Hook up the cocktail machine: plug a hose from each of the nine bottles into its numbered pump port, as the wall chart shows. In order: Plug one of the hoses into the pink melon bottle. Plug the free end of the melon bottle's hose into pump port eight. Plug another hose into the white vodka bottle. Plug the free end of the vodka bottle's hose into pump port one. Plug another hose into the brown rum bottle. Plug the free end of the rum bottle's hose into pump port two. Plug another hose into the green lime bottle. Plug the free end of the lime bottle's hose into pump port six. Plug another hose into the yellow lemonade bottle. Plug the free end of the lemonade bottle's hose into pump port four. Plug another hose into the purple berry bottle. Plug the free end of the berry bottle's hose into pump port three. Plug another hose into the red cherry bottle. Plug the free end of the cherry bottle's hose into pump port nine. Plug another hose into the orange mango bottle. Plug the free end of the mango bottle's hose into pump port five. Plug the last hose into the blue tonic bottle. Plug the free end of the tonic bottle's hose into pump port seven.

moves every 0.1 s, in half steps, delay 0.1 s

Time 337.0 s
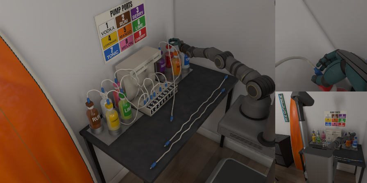C538 R536703652408510537536490593022t513522604i520557605m505557605e603683543

R506498499
R511496496
R528494488e503452493
R549490480
R583478465
R614464450500500498500
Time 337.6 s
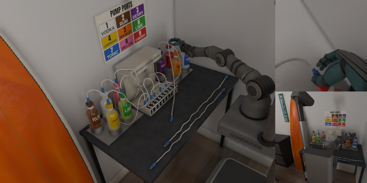C538 R540702651408510537536490593024t513521604i520558605m506558605e605674542

R638450437499496496500
R653442428499494496500
R658438423499488494500
R661436419498484490500
R660436413497476486500
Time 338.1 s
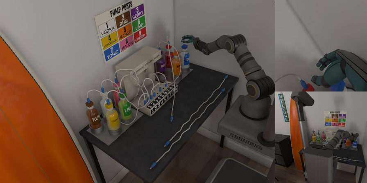C538 R566693639407512535533489594024t513521604i520558605m506558605e618649533

R659438409499470484500
R654442404500462482500
R647450397502454479500
R630462388506444478500
R610476378510434480500
